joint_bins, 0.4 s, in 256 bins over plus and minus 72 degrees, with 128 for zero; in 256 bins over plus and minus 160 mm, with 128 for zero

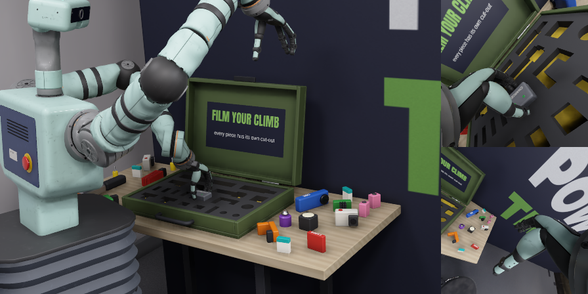R joints 22 121 20 86 150 -107 47, 377 -446 526, 0 0 -100, 100 0 0, 81, tips 13 -10 103, 18 89 104, 3 90 105. L joints 102 21 -109 101 83 -87 155, 452 -9 58, -2 0 -100, -96 -28 1, 48, tips 13 -8 105, 18 -69 106, 4 -69 106. Torso joints 283. Base. Camera -648 -1624 780, 57 77 -29, 79 -60 -6

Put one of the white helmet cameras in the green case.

128 128 128 128 128 128 128 255 128 128 128 128 128 128 128 128 128 133 133 130 133 134 126 127 174 127 133 128 128 124 128 127 123 128 128 128 128 128
